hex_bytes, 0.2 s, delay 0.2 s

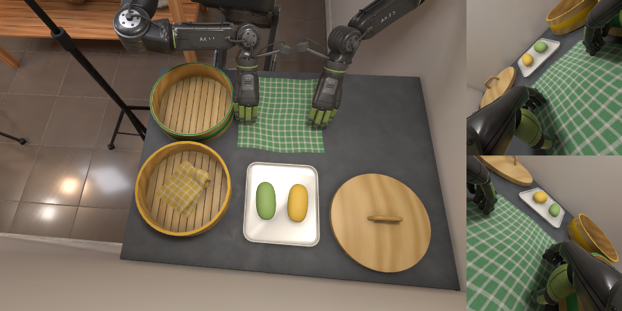R 27 728 414, 0 100 -1, -3 -1 -100, 68, tips 15 5 124, 21 88 126, 4 89 125, -12 88 122, -27 90 109. L 224 728 399, -1 100 -1, 24 1 97, 68, tips 15 -5 124, 21 -88 125, 4 -89 125, -13 -88 121, -28 -90 109. Base. Camera 742, -4 94 33, 100 4 0

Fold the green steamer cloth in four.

8017FC7FE8008008009BD7FE85C7F28007BD7FD8007CD7FD8017D18008017DD8028008047FE8008008009FC8027B37F27FE83A7F97FF8337F8800830800802827802800800800
